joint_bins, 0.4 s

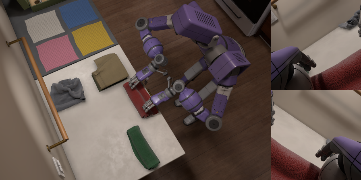R joints 86 43 -84 133 2 -89 87, 484 -71 860, 35 4 -93, 94 1 35, 95, tips 15 -9 124, 21 102 125, 4 102 125, -13 102 121. L joints 61 39 -57 135 -3 -89 66, 481 89 864, 35 -3 -94, -94 -2 -35, 95, tips 15 9 124, 21 -102 126, 4 -102 125, -12 -102 122. Torso joints 376. Base. Camera 862 623 2415, -20 -39 -90, -89 46 0

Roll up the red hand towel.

141 124 141 116 169 130 118 253 128 128 128 128 128 128 128 128 128 128 128 128 144 122 141 115 166 120 115 253 128 128 128 128 128 128 128 128 128 128 128 128 128 128 128 128
